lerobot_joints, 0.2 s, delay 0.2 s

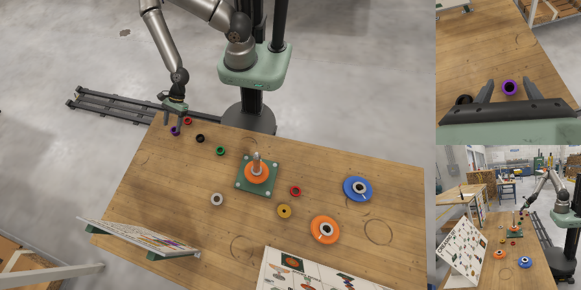R joints 89 53 61 142 27 -37 -71, 447 -205 845, 67 -15 -72, -22 -97 0, 64. Torso joints 495. Base. Camera 801 280 1632, -36 -28 -89, -33 93 -16
{"j1.pos": 88.7, "j2.pos": 53.2, "j3.pos": 61.4, "j4.pos": 142.3, "j5.pos": 27.0, "j6.pos": -37.2, "j7.pos": -71.2, "grip.pos": 58, "t1.pos": 495.3, "forward.pos": 0.0, "left.pos": 0.0, "turn_left.pos": 0.0}

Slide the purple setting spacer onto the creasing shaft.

{"j1.pos": 86.8, "j2.pos": 59.4, "j3.pos": 57.4, "j4.pos": 141.3, "j5.pos": 22.0, "j6.pos": -41.1, "j7.pos": -71.3, "grip.pos": 58, "t1.pos": 495.1, "forward.pos": 0.0, "left.pos": -0.2, "turn_left.pos": 0.0}
